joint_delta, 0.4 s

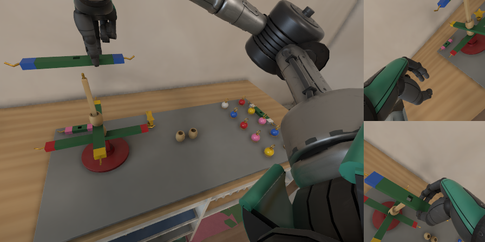R joints 116 46 -82 102 71 -93 71, 558 -166 356, 1 5 -100, 95 -30 0, 23, tips 15 26 124, 24 63 125, 6 64 125, -10 42 56, -22 42 51. L joints 93 62 -62 109 86 -76 14, 524 200 308, 1 -1 -100, -85 52 -1, 26, tips 15 -27 124, 24 -67 125, 6 -68 125, -10 -40 66, -22 -39 60. Torso joints 221. Base. Head -40 34. Camera 134 -56 520, 54 -53 -65, -64 -77 10

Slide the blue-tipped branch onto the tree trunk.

R464519488534469527523485t501517495i499492497m500492497r500500500l501499500 L500500500500500500500501t500501501i500500500r500500500l500500500 B500500500 E500500
